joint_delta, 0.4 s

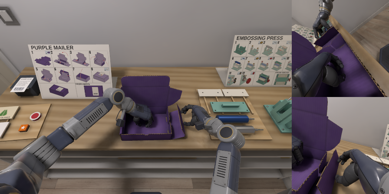R joints 67 -6 -45 105 40 -60 -21, 480 -188 60, 27 46 -85, 96 -7 27, 40, tips 10 20 124, 24 75 125, 6 75 126, -10 40 66, -21 39 60. L joints 29 45 -74 75 72 -67 -55, 466 12 17, 0 0 -100, -4 100 0, 18, tips 16 -31 123, 23 -64 125, 6 -64 125, -10 -41 65, -22 -40 58. Torso joints 601. Base. Head 0 50. Camera 107 -1 658, 64 0 -76, 0 -100 0

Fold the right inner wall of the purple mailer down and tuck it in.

R496487399566342508620505t513494501i500500500m500500500r500500500l500500500 L498493497484498508487506t499503501i500496501m500498501r500500500l500500500 B500500500
